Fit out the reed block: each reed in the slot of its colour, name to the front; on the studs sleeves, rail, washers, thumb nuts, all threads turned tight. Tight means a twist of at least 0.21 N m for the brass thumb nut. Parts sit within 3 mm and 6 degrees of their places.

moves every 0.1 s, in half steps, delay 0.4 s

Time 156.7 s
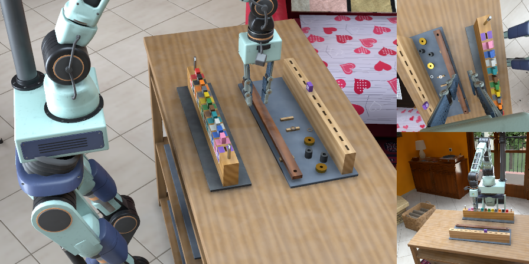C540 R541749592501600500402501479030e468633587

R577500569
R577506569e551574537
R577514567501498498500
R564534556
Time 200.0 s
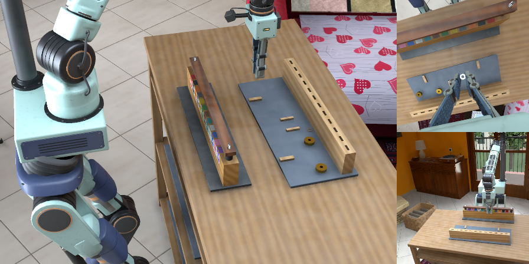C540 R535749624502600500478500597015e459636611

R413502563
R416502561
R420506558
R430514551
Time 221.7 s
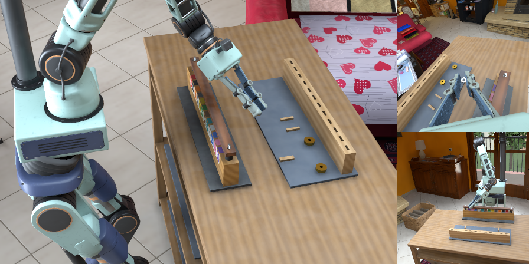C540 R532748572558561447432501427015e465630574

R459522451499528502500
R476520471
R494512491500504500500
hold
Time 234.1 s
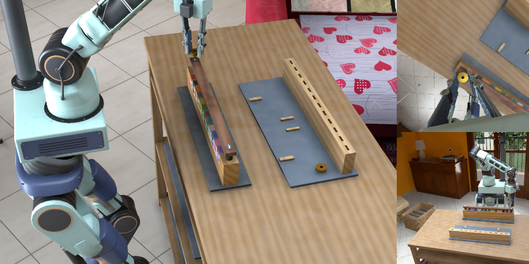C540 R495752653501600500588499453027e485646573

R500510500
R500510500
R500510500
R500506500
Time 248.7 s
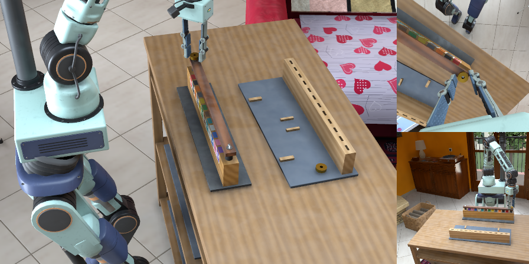C540 R495755653501600500409501541037e459630595

R500500500500396500500
R500500500500406500500e529514478
R500500500500440500500
hold
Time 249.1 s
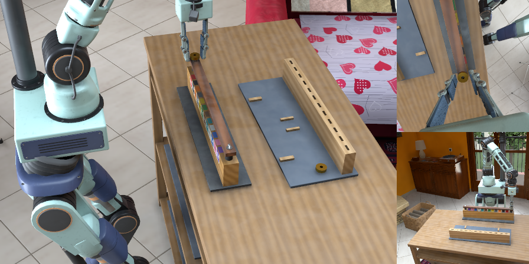C540 R495755653501600500407501463037e464631591

hold
hold
R500500500500500500463
hold
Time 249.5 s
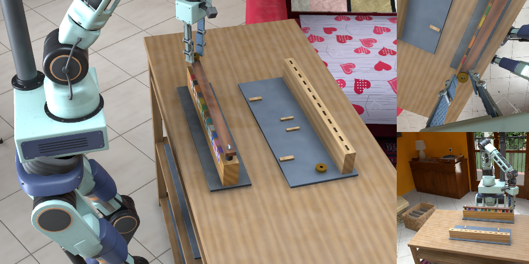C540 R495755653501600500441501420037e469634587

hold
hold
hold
hold
R500500500500508500500
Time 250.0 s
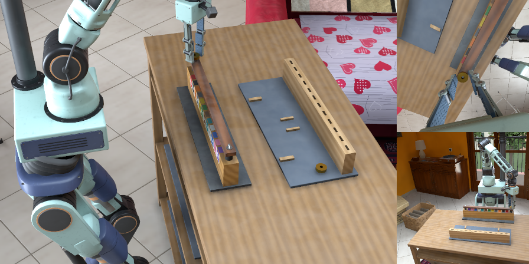C540 R495755653501600500441501420028e469634587

R500500500500544500500
R500500500500584500500
R500500500500602500500
R500500500500604500500
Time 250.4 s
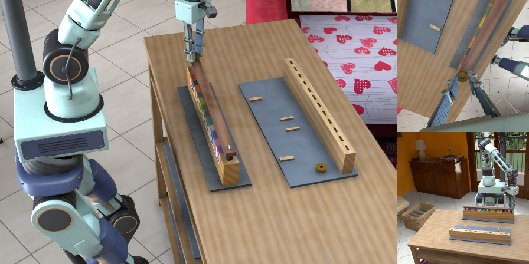C540 R495755653501600500440501420027e469634587

R500500500500604500500
R500500500500606500500
R500500500500604500500
R500500500500602500500
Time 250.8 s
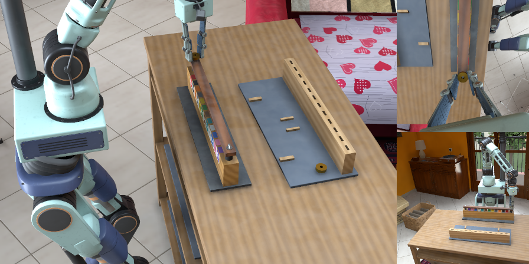C540 R495755653501600500405501470027e464631591

R500500500500604500500
R500500500500604500500
R500500500500604500500
R500500500500606500500
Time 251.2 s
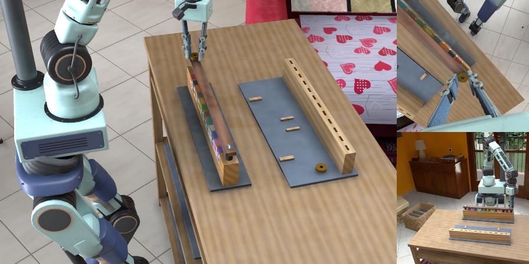C540 R495755653501600500412501547027e459630596

R500500500500606500500
R500500500500606500500
R500500500500602498500
R500500500500602498500
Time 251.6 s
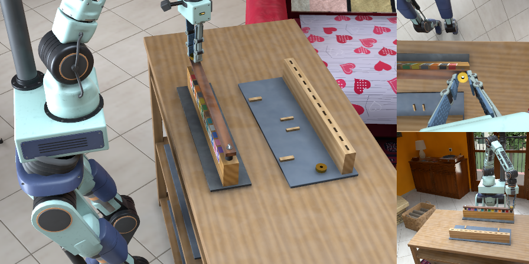C540 R495755653501600500462500592027e455629599

R500500500500602500500e488500509
R500500502500606500500
R500500502500604498500
R500500502500602498500
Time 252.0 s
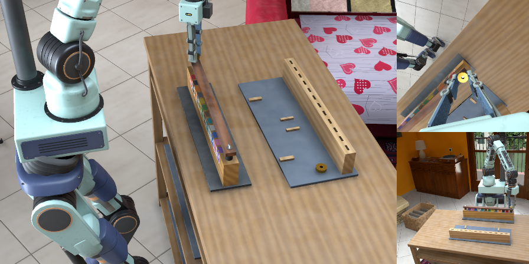C540 R495755653501600501548499588027e450628603

R500500502500604500500
R500500502500602500500
R500500502500604498500
R500500502500598498500
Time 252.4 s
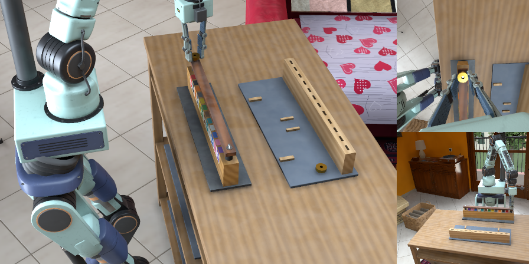C540 R495755653501600500597499526027e447628606

R500500502500560500500
hold
hold
hold
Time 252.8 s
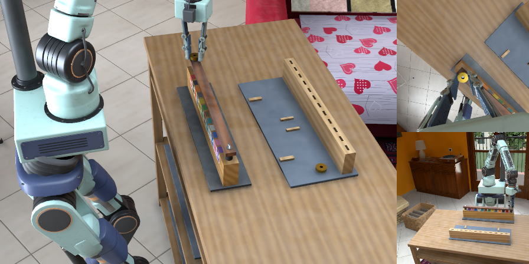C540 R495755653501600500591499459027e445629609

R500500502500500500510
hold
hold
R500500498
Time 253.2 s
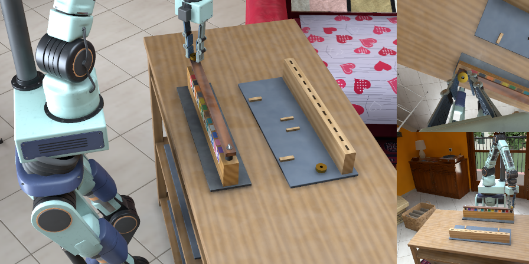C540 R495755653501600500577499436027e443629610

R500500498500476500500
R500500498500434500500
R500500500500406500500
R500500500500396500500
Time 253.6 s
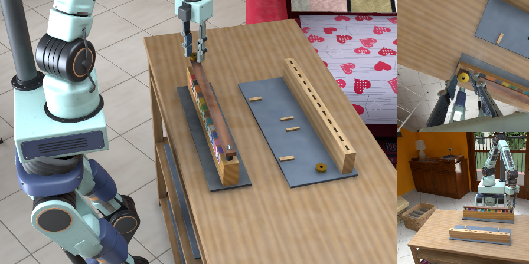C540 R495755653501600500577499436037e443629610

R500500500500396500500
R500500500500398500500
R500500500500398500500
R500500500500396500500
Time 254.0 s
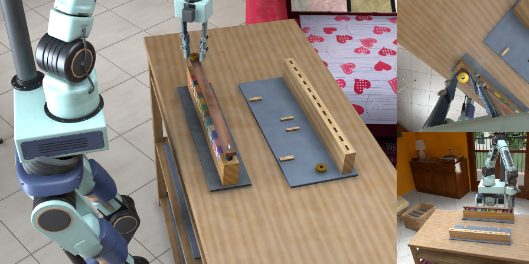C540 R495755653501600500599499483037e446628607

R500500500500398500500
R500500500500396502500
R500500500499398502500
R500500500500396500500
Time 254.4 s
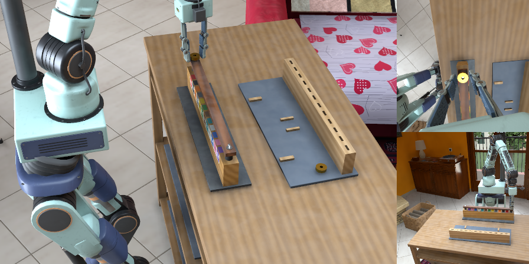C540 R495755653502600500582498557037e449628604

R500500500500396500500
R500500498500396500500
R502500500500398500500
R500500500500398500500
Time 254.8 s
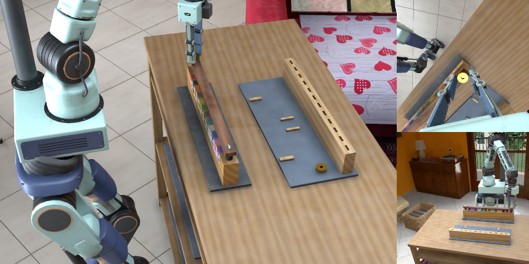C540 R495755653501600500518500598037e453629601

R500500500500398502500
R500502500499396502500
R500500500500396500500
R500500500500398500500
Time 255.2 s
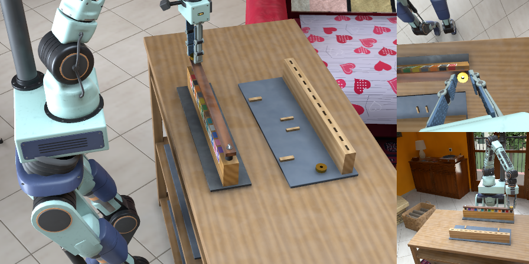C540 R495755653501600501443500582037e456629597

R500500500500398500500
R500500500500398500500
R500500500500396500500
R500500500500396500500e531512476
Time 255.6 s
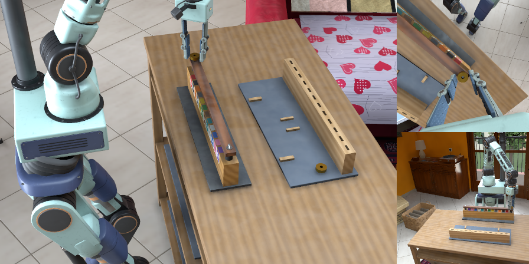C540 R495755653501600500401501517037e461630594

R502500500500422500500
R500502500500464500500
R498500500
hold
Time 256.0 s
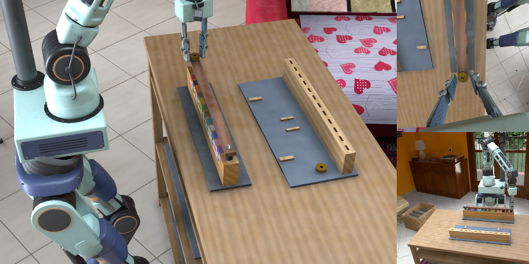C540 R495755653501600500419501442037e466632589

hold
R500500500500500500463
hold
hold
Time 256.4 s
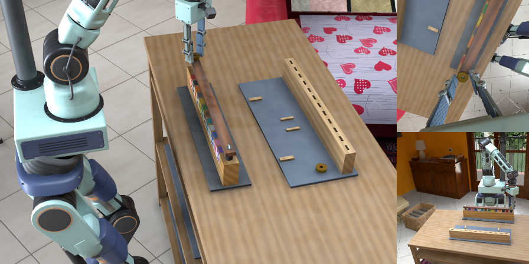C540 R495755653501600500436501423037e468633588

hold
hold
hold
R500500500500524500500
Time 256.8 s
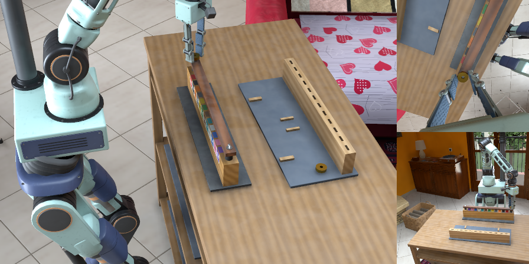C540 R495755653501600500436501423028e468633588

R500500500500566500500
R500500500500596500500
R500500500500604500500
R500500500500602500500
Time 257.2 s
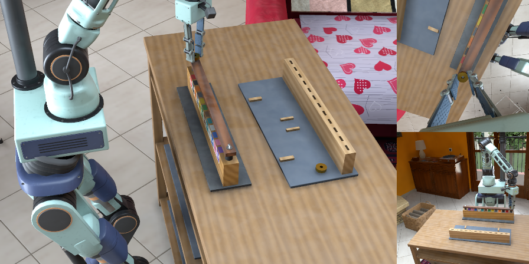C540 R495755653501600500435501424027e467633589

R500500500500604500500
R500500500500606500500
R500500500500604500500
R500500500500602500500
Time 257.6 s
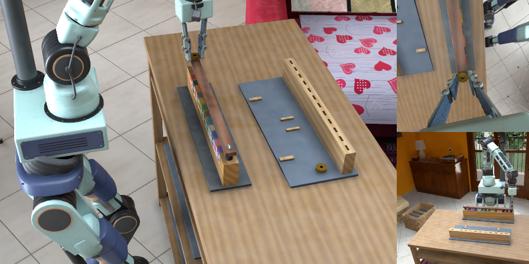C540 R495755653501600500401501484027e462631593

R500500500500602500500
R500500500500606498500
R500500500500606498500
R500500500500604500500
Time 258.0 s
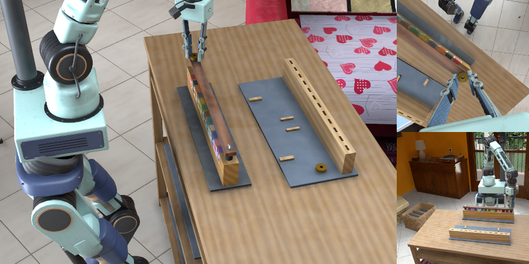C540 R495755653500600500415500552027e458630596

R500500500500604498500
R500500500500604498500
R500500500500602500500
R500500502500606500500
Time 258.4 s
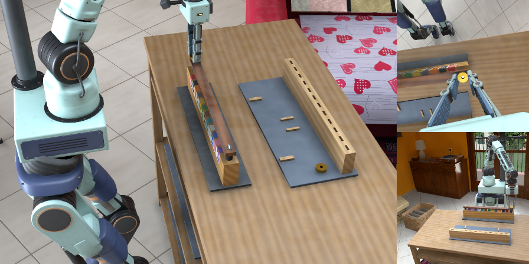C540 R495755653501600501486499599027e453629601

R500500502500604500500
R500500502500604500500
R500500502500604500500
R500500502500604500500e488502511
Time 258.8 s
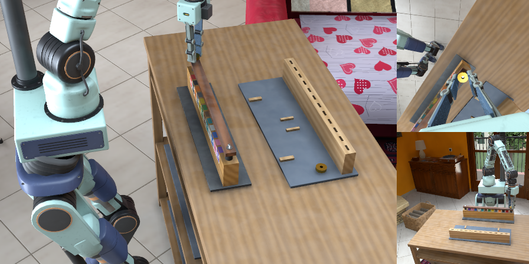C540 R495755653501600501561499579027e449628604

R500500502500606500500
R500500502500606500500
R500500502500604500500
R500500502500580500500e477504524
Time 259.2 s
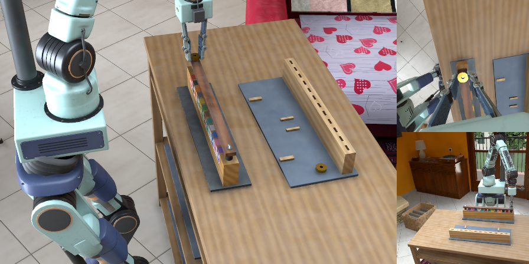C540 R495755653501600500599499513027e446628607

R500500502500536500500
hold
hold
R500500502500498500510
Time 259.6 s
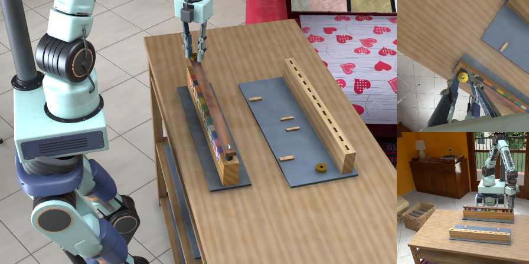C540 R495755653501600500579499439027e442629611

hold
hold
hold
R500500498498492500500
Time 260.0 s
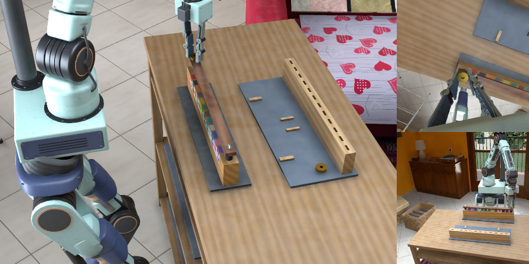C540 R495755653501600500573499432027e441629612

R500500498498456500500
R500500500500418500500
R500500500500400500500
R500500500500398500500
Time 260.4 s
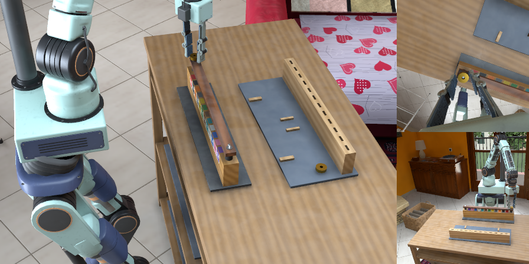C540 R495755653501600500574499432037e441629612

R500500500500398500500
R500500500500398502500
R500500500500398502500
R500500500500398500500
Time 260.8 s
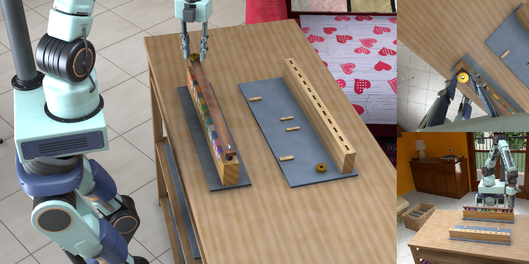C540 R495755653501600500598498478037e444629610

R500500500500398500500
R500500500500396502500
R500500500500398502500
R500500500500396500500
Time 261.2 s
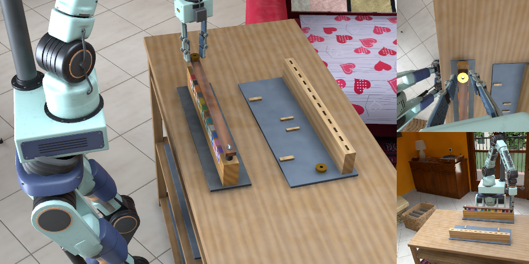C540 R495755653501600500579499561037e448628606

R500500498500396500500
R500500500500398500500
R500500500500398500500
R500502500500398500500
